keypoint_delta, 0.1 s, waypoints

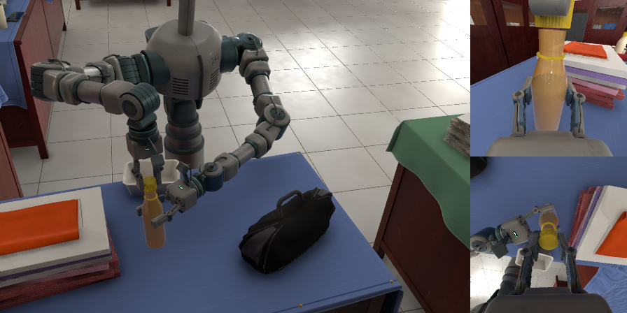R -187 709 873, 1 100 0, -87 1 -49, 32. L -193 817 862, -70 5 -71, -71 1 70, 52. Base. Camera 922, 2 59 81, 100 -3 0

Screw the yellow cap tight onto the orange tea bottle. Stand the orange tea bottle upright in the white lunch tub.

R500498500492500496508500505 L500501500507500494493500508 B500500500
